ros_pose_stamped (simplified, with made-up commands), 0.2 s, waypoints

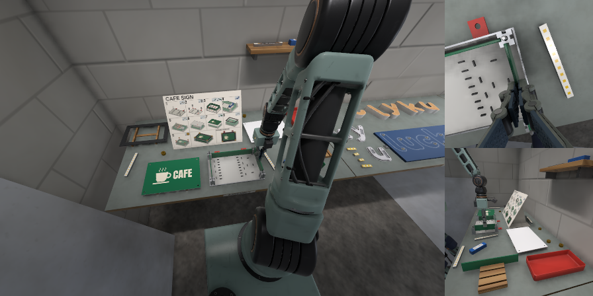R 413 -128 73, 0 0 -100, 0 -100 0, 3. Base. Head -8 50. Camera -4 124 690, 63 -9 -77, -15 -99 0
pose: {position: {x: 0.4128, y: -0.1278, z: 0.0732}, orientation: {x: -1.000, y: 0.002, z: 0.000, w: 0.000}}
gripper: {position: 0.0025}
base: {forward: 0.0000, left: 0.0000, turn_left: 0.000}
head: {pan: -0.148, tilt: 0.880}

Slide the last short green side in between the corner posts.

pose: {position: {x: 0.4122, y: -0.1283, z: 0.0597}, orientation: {x: -1.000, y: 0.002, z: -0.001, w: 0.000}}
gripper: {position: 0.0000}
base: {forward: -0.0001, left: 0.0001, turn_left: 0.000}
